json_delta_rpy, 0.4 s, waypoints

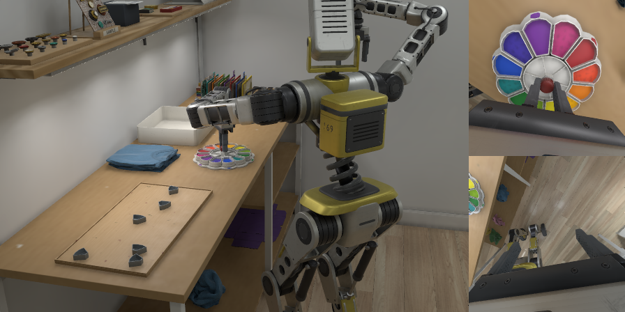R 340 -317 1154, 0 0 -100, 0 -100 0, 110. L 546 120 831, 0 0 -100, 99 -17 0, 25. Base. Camera -1305 1032 1588, 83 -43 -36, -47 -88 -2

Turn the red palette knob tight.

{"right": {"position": {"x": 0.3, "y": 0.0, "z": 0.0}}, "left": {"position": {"x": 0.0, "y": 0.0, "z": -1.9}, "rotation": {"roll": 0.0, "pitch": 0.0, "yaw": -48.2}, "grip": 0.17}, "base": {"forward": 0.1, "left": 0.0, "turn_left": 0.0}}
